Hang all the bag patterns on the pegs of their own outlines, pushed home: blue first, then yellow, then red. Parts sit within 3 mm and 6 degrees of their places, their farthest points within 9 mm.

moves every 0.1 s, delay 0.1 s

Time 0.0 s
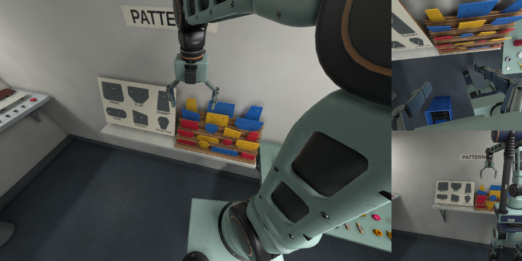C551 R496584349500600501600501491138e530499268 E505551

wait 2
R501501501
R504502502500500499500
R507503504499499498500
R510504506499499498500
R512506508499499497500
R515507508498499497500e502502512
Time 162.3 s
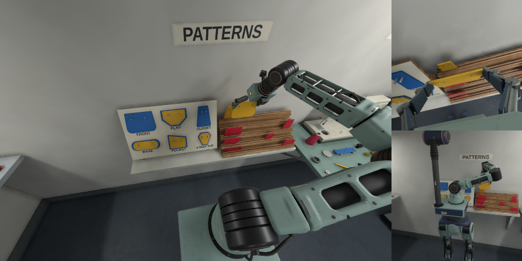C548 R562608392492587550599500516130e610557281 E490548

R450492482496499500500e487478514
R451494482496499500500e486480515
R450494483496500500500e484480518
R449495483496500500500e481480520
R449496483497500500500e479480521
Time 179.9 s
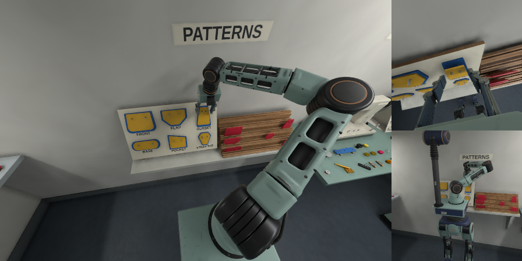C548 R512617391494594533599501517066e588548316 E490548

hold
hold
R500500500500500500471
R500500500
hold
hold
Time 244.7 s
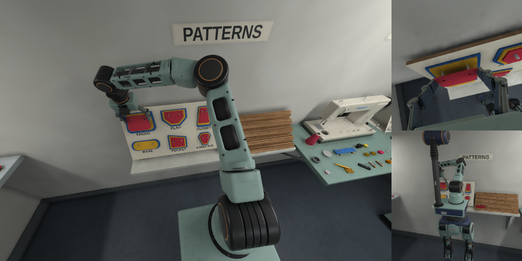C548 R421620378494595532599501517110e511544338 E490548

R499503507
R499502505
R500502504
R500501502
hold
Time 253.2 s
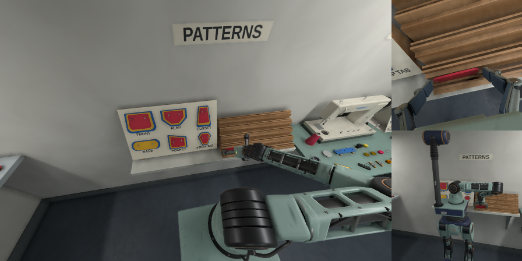C548 R563683370489581558598500519133e618585268 E490548

hold
hold
hold
hold
hold
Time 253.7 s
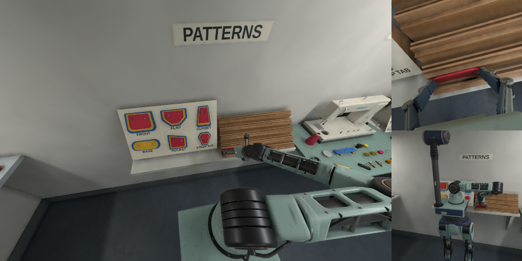C548 R563683370489581558598500519120e618585268 E490548

hold
hold
hold
R499494500
R499485500
R498475499
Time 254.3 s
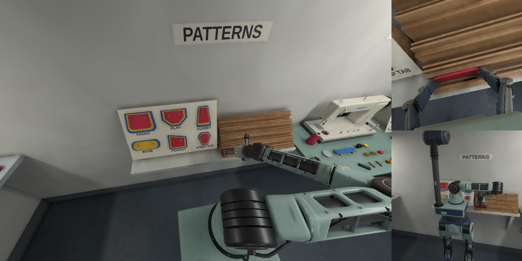C548 R563681370489581558598500519120e618582268 E490548

R496467497499500500500
R488460494498500500500
R480457493497500499500
R470461493495500499500
R461467494492500499500
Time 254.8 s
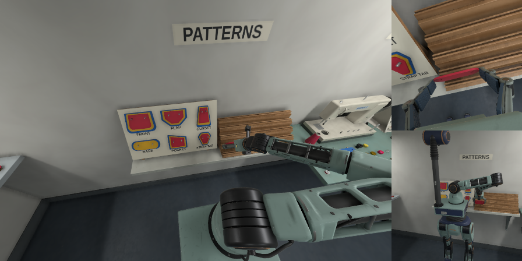C548 R556661368490583555598500518120e613560271 E490548

R455474495492501499500
R453480495493501499500
R451485493494500499500
R450488492494500499500
R449490491495500499500
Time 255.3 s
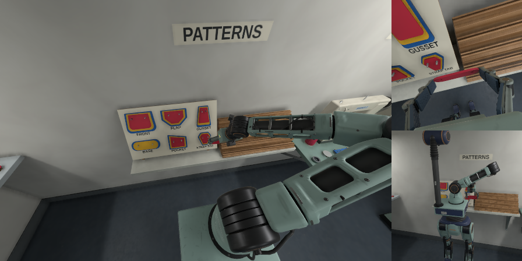C548 R530649364492590543599500517120e600546294 E490548

R450491489495500500500
R449493487495500500500e470493540
R450494486496500500500e467496540
R449495485497500500500e463496539
R450497485497499500500e460496536
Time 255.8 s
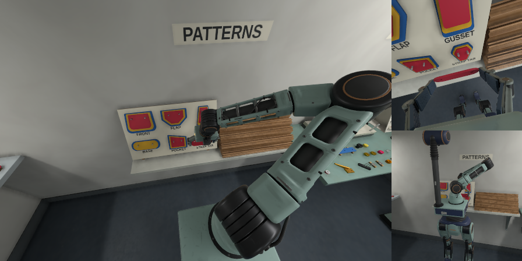C548 R503645357494593536599500516120e582541316 E490548

R449498485496499500500e456498534
R449498485496500500500e454499531
R449499484497500500500e452502529
R450500484498500500500e451503526
R450502485497500500500e450505522
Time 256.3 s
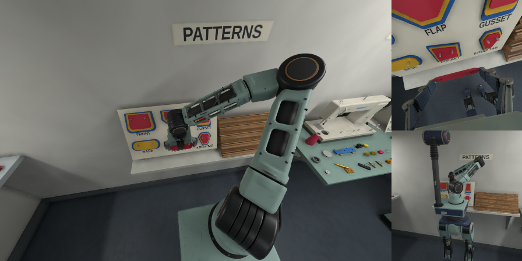C548 R475644348495595530599500516120e555541333 E490548

R449503486e450508519
R448504488498500501500e449511517
R448506491498500501500e450512514
R449508495498500500500e451515511
R449511501498500500500e454519509
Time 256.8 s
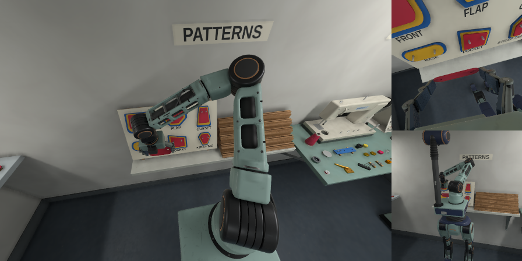C548 R447647342496597525599500515120e527547342 E490548

R453515511e461522508
R461518520
R473516524500499502500
R484513524
R493509520
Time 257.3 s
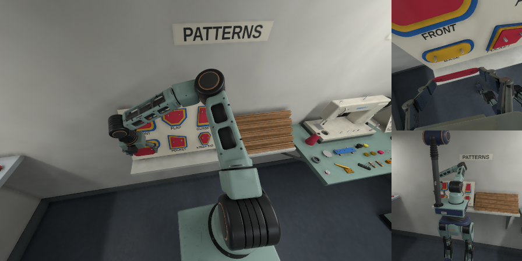C548 R426655350496597523599500515120e511558345 E490548

R498506514
R499503509
R499501505
hold
hold
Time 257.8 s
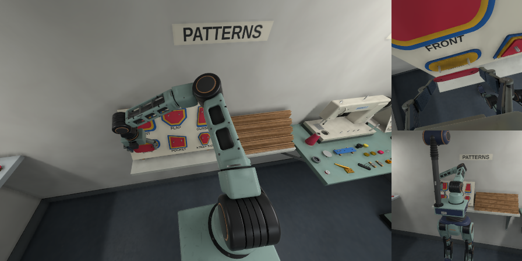C548 R424657356495597524599501516120e510559345 E490548

hold
R499501504496500499500e500509503
R499503507493500498500
R499504508
R499503506
R499503506
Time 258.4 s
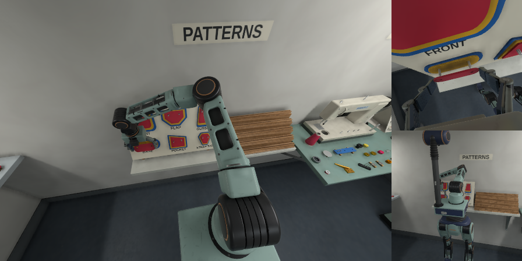C548 R424658358497598517599500516120e510563346 E490548

R499504508
R499503507
R499502506500500500500
hold
hold
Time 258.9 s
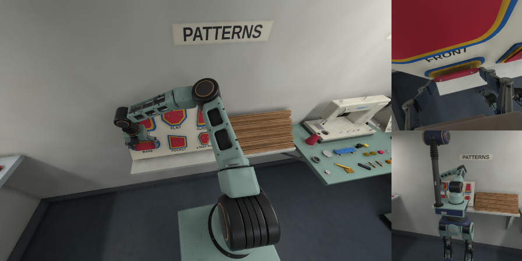C548 R423660362497598517599500516120e510564347 E490548

hold
R499500500500500500510
R499500500500500500508
hold
hold
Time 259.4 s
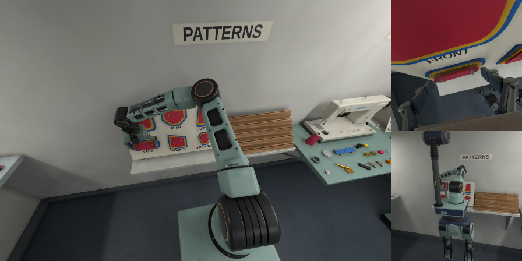C548 R423660362497598517599500516128e509564347 E490548

R501497497
R502491492
R502490490
R502494493
hold
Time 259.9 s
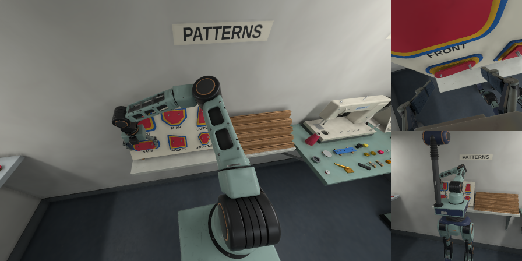C548 R424657358497598518599500516128e510561346 E490548

hold
R500500500500500500472
hold
hold
hold
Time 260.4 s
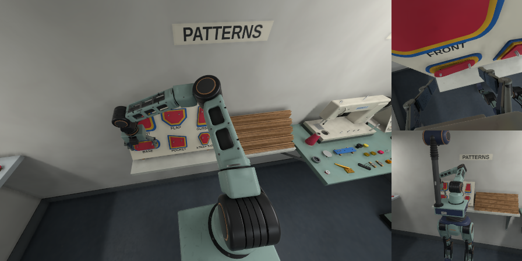C548 R424656358497598518599500516105e510561346 E490548

hold
hold
R499501501
R499503505e500506502
R498504509e499509503
R498505512
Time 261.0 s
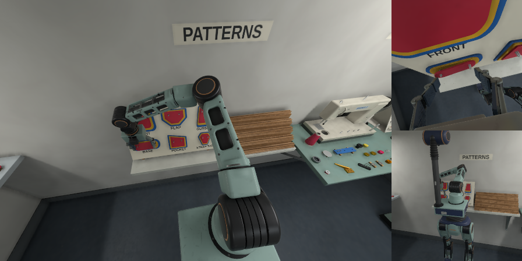C548 R424657360497598517599500516100e510563347 E490548

R498505511
R499504508
R499503507
R499503507
hold
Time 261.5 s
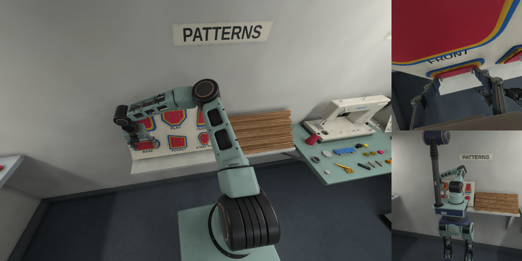C548 R423658362497599517599500516101e509565347 E490548

hold
R500500501501500500537
R502497495
R504492483
R506486472e506487497
R509483468
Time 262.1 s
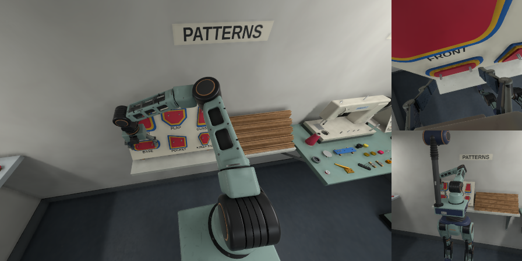C548 R424656357497598517599500516132e511560346 E490548

R513483471
R519483480
R523484488e522486497
R527482487e526485496
R528479482e526482493
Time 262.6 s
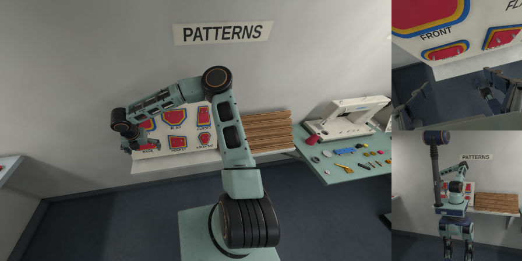C548 R434647345496598518599501517138e521551343 E490548

R524481481e521484493
R518485483
R511490487
R506494492
R503497495
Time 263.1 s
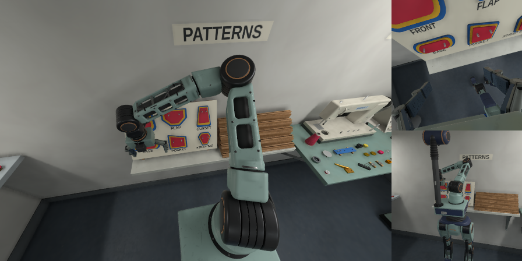C548 R444638337496598518599501517138e529544340 E490548

R502498497
hold
hold
hold
hold
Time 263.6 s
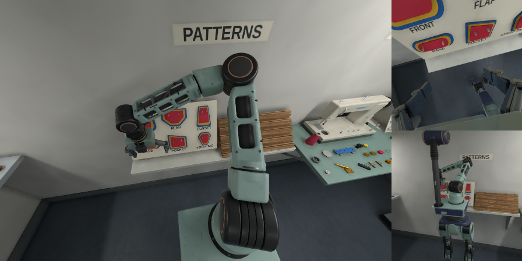C548 R445638335497598517599500516138e530543340 E490548

hold
hold
hold
hold
hold
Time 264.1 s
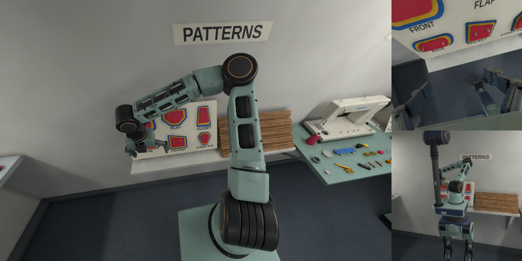C548 R445638335497598517599500516138e530543340 E490548

done
